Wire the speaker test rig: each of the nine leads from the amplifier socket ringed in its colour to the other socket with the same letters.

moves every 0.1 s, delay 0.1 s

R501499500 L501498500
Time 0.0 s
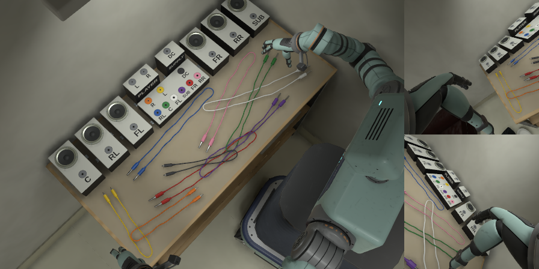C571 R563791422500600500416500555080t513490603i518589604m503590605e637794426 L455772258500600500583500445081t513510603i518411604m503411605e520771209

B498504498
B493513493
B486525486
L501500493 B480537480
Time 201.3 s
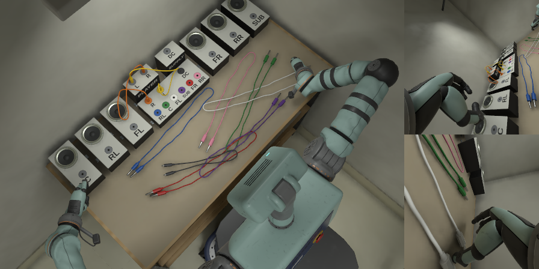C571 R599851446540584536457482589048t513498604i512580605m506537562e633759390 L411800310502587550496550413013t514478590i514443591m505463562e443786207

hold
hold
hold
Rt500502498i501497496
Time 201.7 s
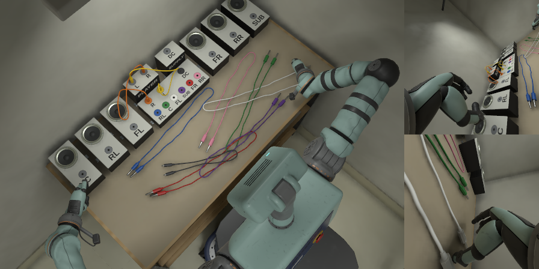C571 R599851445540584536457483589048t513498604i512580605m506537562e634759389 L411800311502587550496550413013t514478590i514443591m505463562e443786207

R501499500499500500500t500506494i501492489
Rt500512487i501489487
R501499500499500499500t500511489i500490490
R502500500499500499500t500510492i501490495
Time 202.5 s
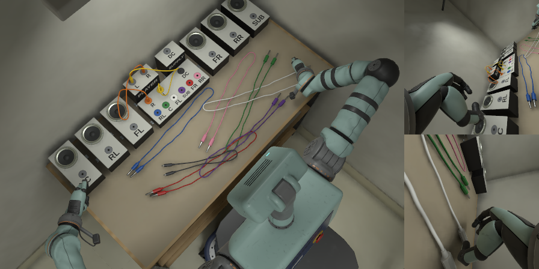C571 R600852446541585534457485589020t514516591i514560592m506537562e633759389 L411800311502587550496550413013t514478590i514443591m505463562e443786207

R501500500
R502499501499500500500t500501500
R502500500499500499500t501504500
R501500500499500499500t500501500i500499500
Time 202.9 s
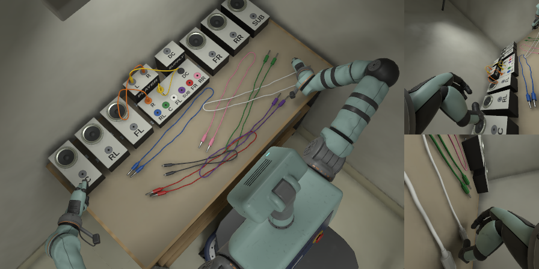C571 R600852446542585532457488589016t514518591i514557592m506537562e633759389 L411800311502587550496550413013t514478590i514443591m505463562e443786207

Rt501504499i501496499m500500499
R501500500498500500500t500500499i500499500m499500500
R502501500497500499500t500502500i500501500
R503503502496499498500
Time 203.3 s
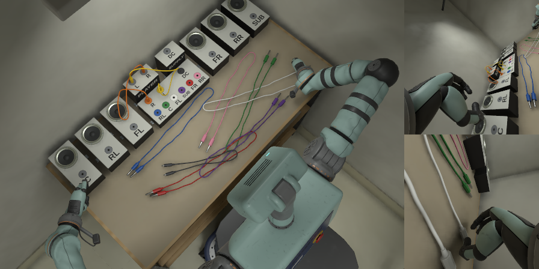C571 R600853446543585530457490590011t514521590i515554591m505537562e633759390 L411800310502587550496550413013t514478590i514443591m505463562e443786207

R503505503494500497500
R503505503494500497500
R502504501
R501502500
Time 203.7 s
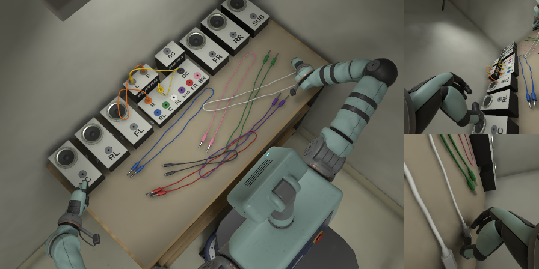C571 R601856448546586523456499590012t514522591i514557591m505537562e633761390 L411800311502587550496550413013t514478590i514443591m505463562e443786207

R501500499500500500500
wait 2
Rt500502500i500497500
Rt500505500i500495500
hold
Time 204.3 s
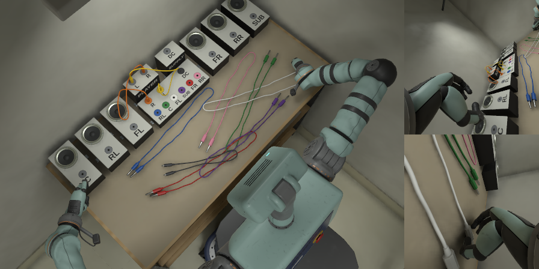C571 R602856448546586523456500590011t514522591i514556591m505537562e633762391 L411800310502587550496550413013t514478590i514443591m505463562e443786207

Ri501495500
Ri501495500
Rt501501500i501495500
Rt500502500i500495500
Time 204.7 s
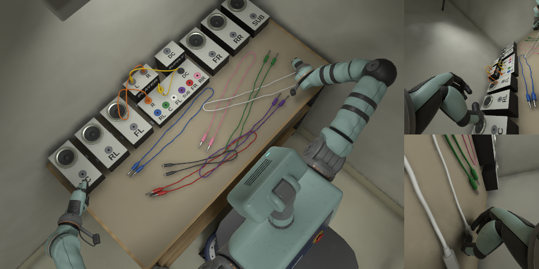C571 R602856448546586523456500590004t514527591i515551592m505537562e633762391 L411800311502587550496550413013t514478590i514443591m505463562e443786207

Rt500501498i500497498
Rt501507496i501492495m501500498
Rt502513492i503487491m501500497
Rt502515491i503486490
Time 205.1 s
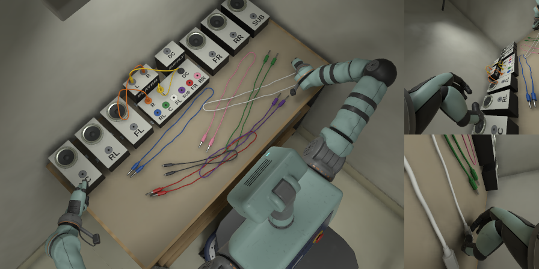C571 R602856448546586523456500590003t514527590i515548592m505537562e633762391 L411800310502587550496550413013t514478590i514443591m505463562e443786207

Rt502516491i503485490m500500497
Rt502512493i503489493m500500497
Rt502512494i502489493
Rt501511494m500500497
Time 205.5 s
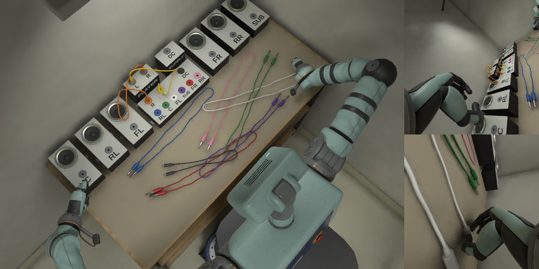C571 R602856448546586523456500590003t514527590i515548591m506537558e633762391 L411800310502587550496550413013t514478590i514443591m505463562e443786207

Rt501510495i502491495
R500497500t502512493i503489493m500500498
R500495500t502514492i503487491m500500498
R500490500t501510494i502490494m500500498
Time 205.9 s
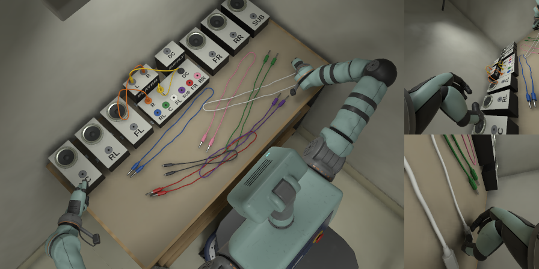C571 R601856448546586523456500590003t514527590i515548591m506537555e633761391 L411800310502587550496550413013t514478590i514443591m505463562e443786207

R499485499t501509495i502492495m500501498
R494480497499500502500
R488476494498500504500
R478475491497500508500t501511495i501490495
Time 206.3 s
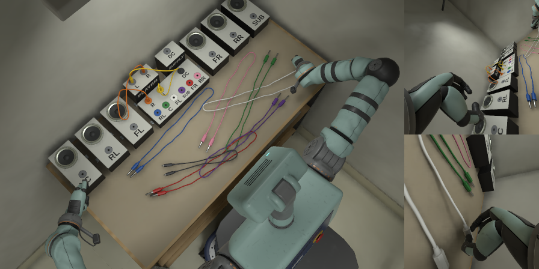C571 R600850447545586522456500590003t514527590i516548591m506537553e633757389 L411800311502587550496550413013t514478590i514443591m505463562e443786207

R468475488495500511500
R462476486493499513500t501512494i502489494
R458476485493499514500
R457476485493499515500t502514493i503486492
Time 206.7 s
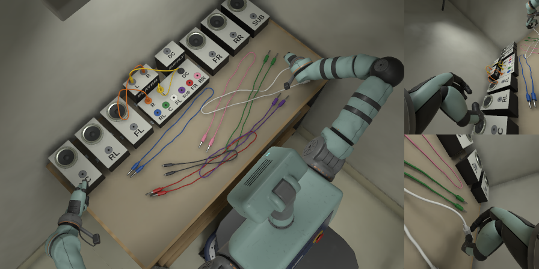C571 R586840442531594516456500590003t514527590i515548592m506538553e633751386 L411800310502587550496550413013t514478590i514443591m505463562e443786207

R457477484492499515500t502516491i501485490
R456480484492499516500t503518490i501483488
R455483484492500516500t504520488i504481486
R455487484492500516500t504522486i504480484
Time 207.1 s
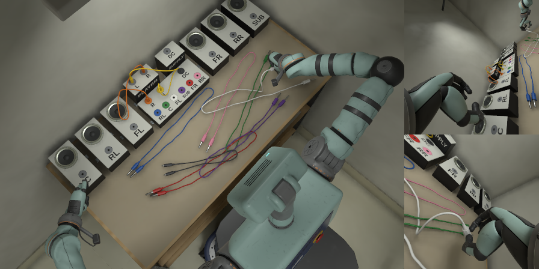C571 R566831435509599505455500589003t514528590i516548592m506538553e633751386 L411800310502587550496550413013t514478590i514443591m505463562e443786207

R454490483492499516500i505480484
R453492483492499516500
R453494483492499517500
R454494483492499517500e484525517
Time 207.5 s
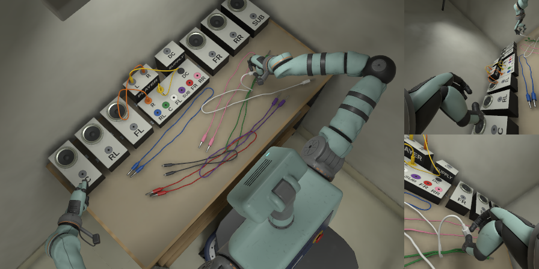C571 R544827427486599492454500589002t514527591i515547592m506538553e630759392 L411800310502587550496550413013t514478590i514443591m505463562e443786207

R454494483492499516500e482525517
R453494483492499516500
R453494483491500517500
R453494483491500517500
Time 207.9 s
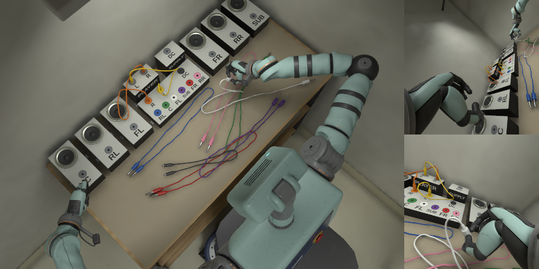C571 R522825420463591480453500588002t514527592i515547592m506538553e623770399 L411800310502587550496550413013t514478590i514443591m505463562e443786207

R453495483492499517500t505523484
R454496484492500516500
R456498487492500515500
R458501492493500515500
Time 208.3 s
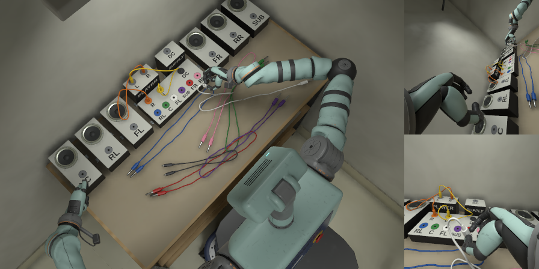C571 R500822412443575468452501588002t514527592i515547592m506538553e612785404 L411800310502587550496550413013t514478590i514443591m505463562e443786207

R461504496494500513500
R464508501495500512500t504523483i505482486
R467511504495500511500
R472513504495500509500
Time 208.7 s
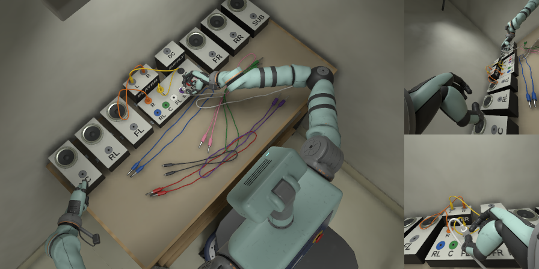C571 R482824410429559461451500587002t514527592i515547592m506538553e599800405 L411800310502587550496550413013t514478590i514443591m505463562e443786207

R477513504497500508500e478519495
R486513503498500506500t504525483i505479484
R493512501
R498509501500501501500t503522486i504481487
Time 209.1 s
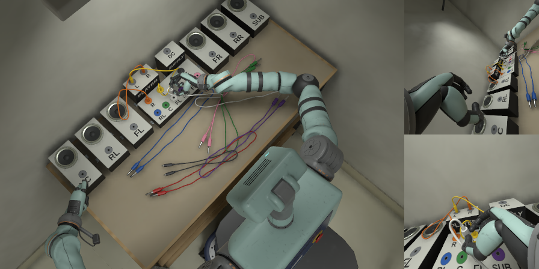C571 R471830411424548457451500587002t514527592i515547592m506538553e590808403 L411800310502587550496550413013t514478590i514443591m505463562e443786206

R501505500t502518489i503484490m500501499
R502502500t502514492i503487493
hold
Rt502515492
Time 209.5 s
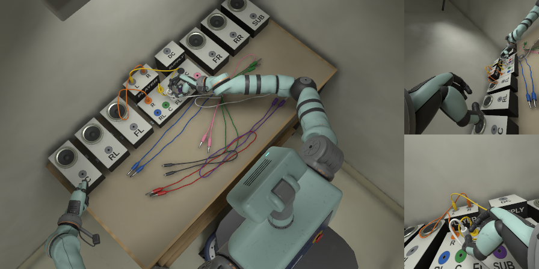C571 R470833411423547457451500587003t514527592i516546593m506538552e589811402 L411800310502587550496550413013t514478590i514443591m505463562e443786206

hold
hold
R501499501498500500500t502511494i502491494m500499501
R502501502497500500500t502513493i502489492
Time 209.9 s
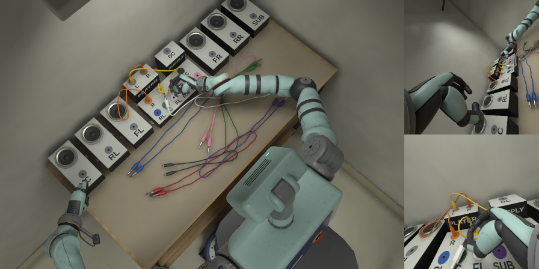C571 R470833411423547457451500587000t514533590i516541590m506539552e589811402 L411800310502587550496550413013t514478590i514443591m505463562e443786206

R503502502497500499500t503515491i503487490
R502501501498500499500t503518489i504485488
Rt504519487i504483486
Rt504521485i504482484
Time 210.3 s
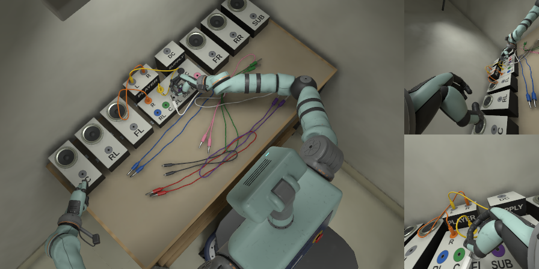C571 R470834412423546455451504587000t514534590i516541591m506538553e589809402 L411800310502587550496550413013t514478590i514443591m505463562e443786206

Rt504518488i504484487m500501499
Rt503514491i503488491m500501498
Rt502509494i502492494
Rt501504497i501497497m500501498
Rt500500499i500500499
Rt500500499i500501500m500499502
R502498499501499500500t500499499i500501500m500498503 L501499501500499500500
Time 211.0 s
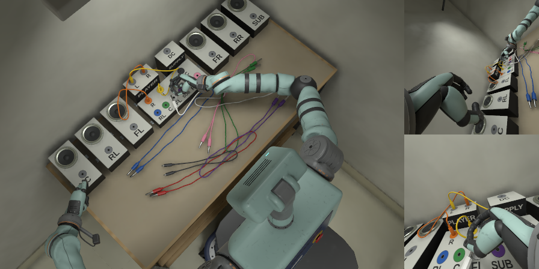C571 R470834412423546455451504587000t514533590i516542591m506539550e589809402 L411800310502587550496550413013t514478590i514443591m505463562e443786206

R503495499502498498500t500495500i500506501m500498506 L501499503499497499500
R506490499504496496500t500490501i499512501 L501500507498495498500
R510486499506493494500t500488501i498515501m500498507 L501502513497491497500
R512482499508491492500t500491501i498511500m500499506 L501504517496487496500
